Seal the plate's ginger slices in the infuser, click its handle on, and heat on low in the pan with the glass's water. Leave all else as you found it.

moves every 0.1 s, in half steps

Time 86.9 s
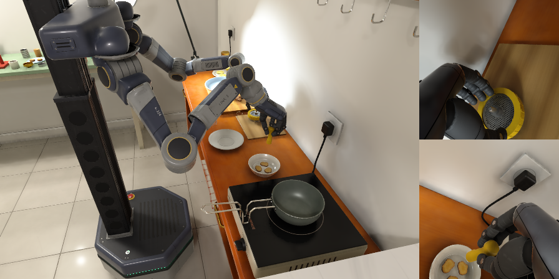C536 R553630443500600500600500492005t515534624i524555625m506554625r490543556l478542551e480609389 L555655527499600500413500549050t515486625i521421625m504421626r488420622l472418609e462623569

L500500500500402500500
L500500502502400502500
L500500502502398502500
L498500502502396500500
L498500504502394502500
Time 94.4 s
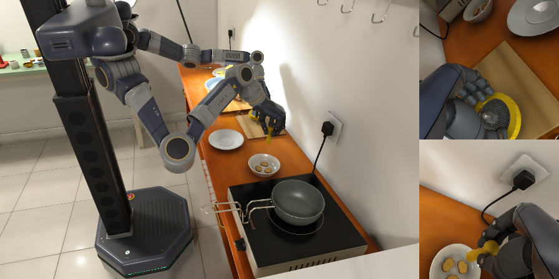C536 R553630443501600500600499493005t515534624i524555625m506554625r490543556l478542551e480609389 L555658526500600500489500599049t515486624i521421625m504422625r488420622l472418609e481604562

Lt481502498
Lm501493503
hold
L495538510
L497512510t486501499m501492503
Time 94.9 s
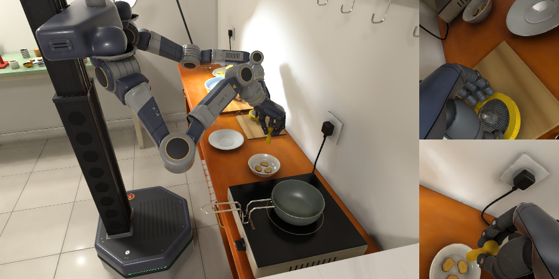C536 R553630443501600500600499492005t515534624i524555625m506554625r490543556l478542551e480609389 L555658526501600500489500599051t505486623i521420625m504421625r488420622l472418609e481604563

L499488512498496502500e495498516
L499486508500466502500t505500501e470522538
L494490502500436500500t514499501i500499500m500499500e449548548
L492494499498420500500t514498501m499504498e440558534
L496496496498410498500t509499500m499505498e442570500
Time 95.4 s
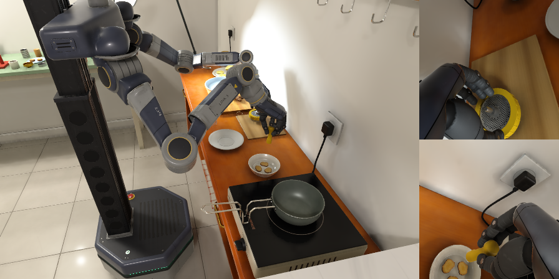C536 R553630443501600500600499493005t515534624i524555625m506554625r490543556l478542551e480609389 L555656528499600500442500582052t512486624i521421625m505417626r488420622l472418609e471613572

L500498498500404500500e449568479
L502498502500404500500t502500500m500502499
L502500502500404500500m500501500
L500500500500402500500m500501500
L498500500502400500500
